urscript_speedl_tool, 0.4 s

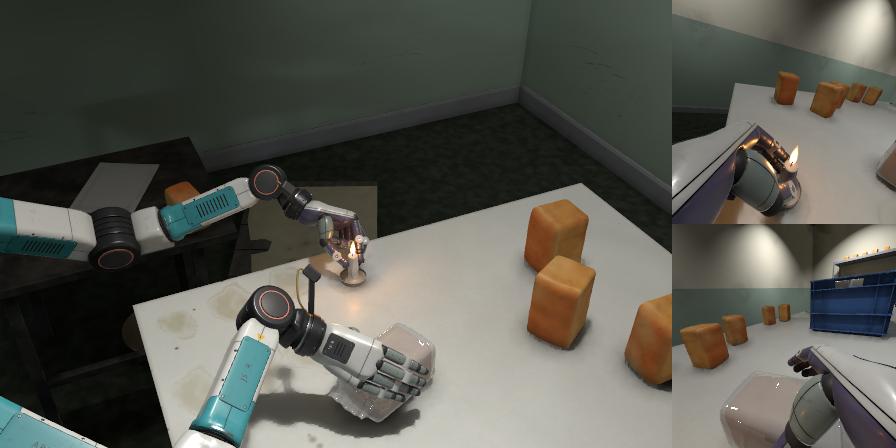R 67 860 815, 55 71 43, 71 -14 -69, 93, tips 15 -18 118, 21 112 114, 4 113 119, -12 113 115, -28 109 93. L 10 887 1095, 30 64 -71, -92 0 -38, 13, tips 15 -34 121, 24 -63 123, 6 -62 122, -8 -28 65, -17 -31 56. Camera 932, -1 59 81, 100 2 0

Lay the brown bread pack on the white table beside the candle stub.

speedl(in_tool([-0.014, -0.002, 0.019, 0.00, 0.00, 0.00]), a=5) # right
rq_move(0) # right
set_thumb([0.000, 0.018, 0.010]) # right
set_index([0.000, -0.013, 0.010]) # right
set_middle([0.000, -0.020, 0.010]) # right
set_ring([0.000, -0.019, 0.010]) # right
set_little([0.000, -0.019, 0.013]) # right
speedl(in_tool([0.000, 0.000, 0.000, 0.00, 0.00, 0.00]), a=5) # left
rq_move(255) # left
set_thumb([0.000, 0.000, 0.000]) # left
set_index([0.000, 0.000, 0.000]) # left
set_middle([0.000, 0.000, 0.000]) # left
set_ring([0.000, 0.000, 0.000]) # left
set_little([0.000, 0.000, 0.000]) # left
